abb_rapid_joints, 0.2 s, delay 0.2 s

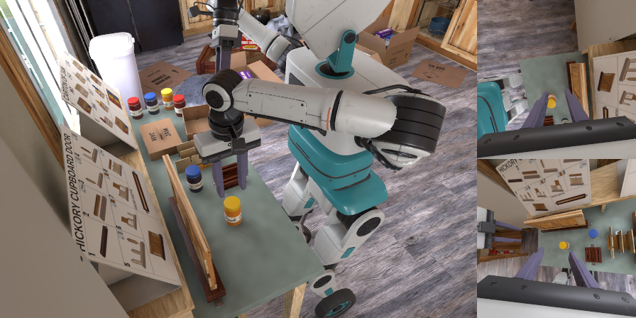R joints 131 50 -81 116 -57 84 -93, 359 -99 1232, 29 40 -87, -13 -88 -45, 64. L joints 142 28 -123 94 -47 86 -37, 435 151 1139, 1 1 -100, 100 3 1, 44. Torso joints 367. Base. Camera 594 627 1705, -26 -68 -69, -92 39 -4
T_ROB_R: MoveAbsJ [131.2,50.1,-81.2,116.2,-56.8,84.0,-93.1], vmax, fine, tool0;
T_ROB_R: g_MoveTo 63.8;
T_ROB_L: MoveAbsJ [141.9,28.2,-122.9,94.0,-46.7,85.9,-37.5], vmax, fine, tool0;
T_ROB_L: g_MoveTo 43.6;
Set_torso [366.6];
Set_base [0.0,0.0,0.0];

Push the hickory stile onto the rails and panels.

Stop;
